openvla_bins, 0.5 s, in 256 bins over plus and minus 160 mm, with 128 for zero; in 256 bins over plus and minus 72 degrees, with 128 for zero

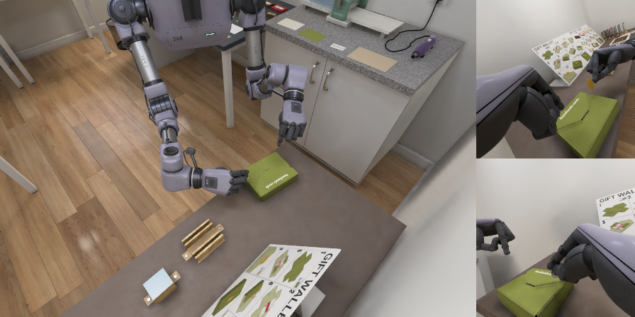R 24 48 821, 81 -5 59, 59 16 -80, 0, tips 9 45 122, 20 45 124, 5 44 68, -12 41 60, -27 38 54. L 141 -52 852, -20 88 44, -3 -46 89, 0, tips 21 -44 80, 20 -47 124, 5 -44 75, -11 -40 66, -27 -37 60. Base. Camera 765, -2 -63 -78

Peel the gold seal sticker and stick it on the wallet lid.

128 128 128 128 128 128 0 128 127 127 128 128 128 128 128 128 128 128 128 128 128 128 128 128 128 128 128 128 0 128 128 128 128 128 128 128 128 128 128 128 128 128 128 128 124 136 135
